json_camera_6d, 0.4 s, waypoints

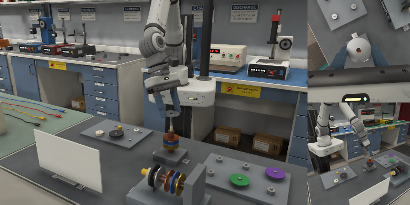R 55 30 830, 27 96 -1, -77 21 -60, 53. Base. Camera 466, 0 -95 -32
{"arm": {"position": [0.055, 0.030, 0.830], "rotation": [0.573, -0.170, -0.802, -0.774, 0.211, -0.597], "gripper": 0.053}, "base": [0.000, 0.000, 0.000]}

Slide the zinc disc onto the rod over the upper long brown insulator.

{"arm": {"position": [0.056, 0.054, 0.838], "rotation": [0.573, -0.170, -0.802, -0.774, 0.211, -0.597], "gripper": 0.047}, "base": [0.000, 0.000, 0.000]}
